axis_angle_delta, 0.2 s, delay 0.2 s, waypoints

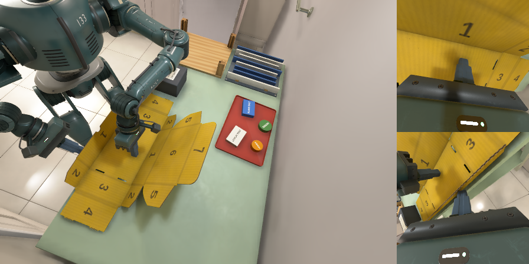R 387 -185 921, 49 40 -78, 0 -89 -46, 0. L 489 -60 878, 20 -17 -97, 42 -87 24, 0. Base. Camera 804 -179 1554, -28 44 -85, 72 68 12

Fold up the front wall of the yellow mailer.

right position: 5.4 2.3 -1.0; rotation: 0.01 -0.63 0.77 15.9; gripper: 0.0
left position: 0.0 0.0 -1.1; rotation: 0.55 0.82 -0.13 0.4; gripper: 0.0
base: 0.0 0.0 0.0
